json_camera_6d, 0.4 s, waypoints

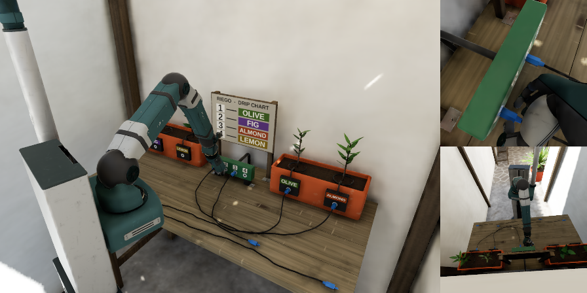R -29 109 1500, -28 30 91, 64 77 -6, 16, tips 17 25 107, 17 69 108, 7 44 72. Base. Camera 847, -1 -89 -46
{"arm": {"position": [-0.029, 0.109, 1.500], "rotation": [0.717, -0.568, 0.404, 0.639, 0.767, -0.058], "gripper": 0.016, "thumb": [0.017, 0.025, 0.107], "index": [0.017, 0.069, 0.108], "middle": [0.007, 0.044, 0.072]}, "base": [0.000, 0.000, 0.000]}

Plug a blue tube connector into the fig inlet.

{"arm": {"position": [-0.058, 0.084, 1.435], "rotation": [0.677, -0.606, 0.418, 0.675, 0.737, -0.024], "gripper": 0.015, "thumb": [0.018, 0.026, 0.107], "index": [0.017, 0.068, 0.108], "middle": [0.007, 0.044, 0.074]}, "base": [0.000, 0.000, 0.000]}
